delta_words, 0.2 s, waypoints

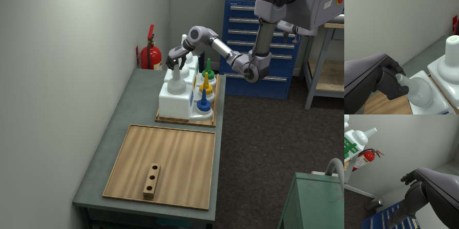R 584 904 1811, -12 77 63, -74 -49 46, 96, tips 15 -12 123, 26 105 124, 5 106 125, -16 106 122, -40 102 103. L 10 925 1503, -1 100 1, 99 1 -16, 24, tips 15 -27 124, 22 -66 126, 5 -66 125, -12 -43 56, -28 -40 50. Base. Camera 1234, -1 63 77, 100 1 0

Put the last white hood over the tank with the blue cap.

R right 0t500500500i500500500r500500500 L down 1 tipaway 0 close 15t502489497i499507498m500504498r500500500l500500500 B500500500
